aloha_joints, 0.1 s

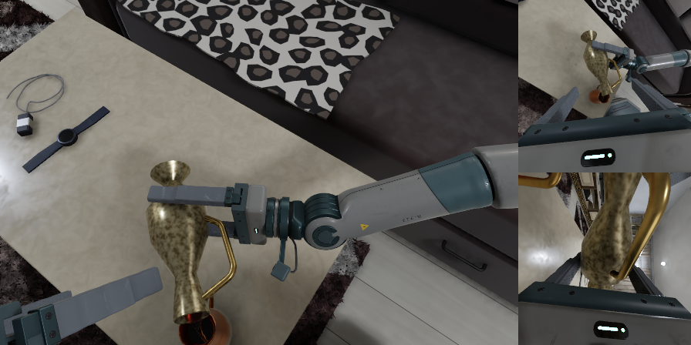R joints 74 0 -111 83 -69 -24 -116, 582 353 661, 25 97 -4, 11 1 99, 100. L joints 11 66 26 130 103 -98 45, 435 393 808, 35 -47 -81, -5 -88 48, 128. Torso joints 424. Camera 349 226 1206, 45 -6 -89, -17 -99 -2
[0.189, 1.161, 0.450, 2.269, 1.797, -1.710, 0.782, 1.00, 1.286, -0.007, -1.939, 1.444, -1.211, -0.424, -2.033, 0.78, 0.424]

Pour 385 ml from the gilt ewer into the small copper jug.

[0.187, 1.159, 0.451, 2.271, 1.796, -1.710, 0.782, 1.00, 1.292, -0.007, -1.941, 1.449, -1.208, -0.430, -2.039, 0.70, 0.425]
